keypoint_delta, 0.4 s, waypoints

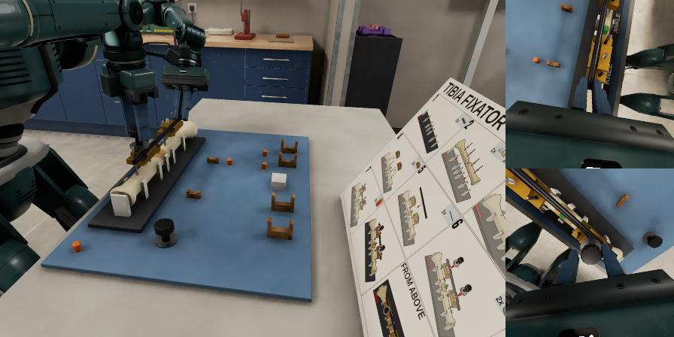R -220 237 589, 0 100 1, 73 1 -69, 40. L -176 271 782, -8 82 -57, -99 0 14, 10. Base. Camera 1225, 1 47 88, 100 -2 0

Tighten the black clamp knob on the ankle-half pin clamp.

R500500499515500497486500505 L501500500507500499489500502 B500500500
